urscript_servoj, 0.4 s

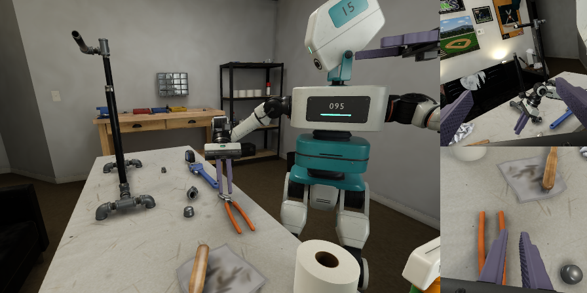R joints -4 53 16 128 -113 77 -4, 460 -318 98, 59 32 -74, 47 -88 0, 19. L joints 73 40 1 137 -74 73 23, 268 64 521, 28 -96 -7, -96 -28 -9, 128. Torso joints 251. Camera 1054 -62 424, -88 -40 -26, -41 91 -2
servoj([-0.0662, 0.9306, 0.2712, 2.2263, -1.9767, 1.3421, -0.0618]) # right
rq_move(218) # right
servoj([1.2675, 0.6980, 0.0173, 2.3945, -1.2908, 1.2774, 0.4061]) # left
rq_move(0) # left
set_torso([0.251])

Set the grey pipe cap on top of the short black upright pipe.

servoj([-0.2521, 0.8875, 0.4429, 2.2602, -1.8389, 1.3476, -0.2885]) # right
rq_move(111) # right
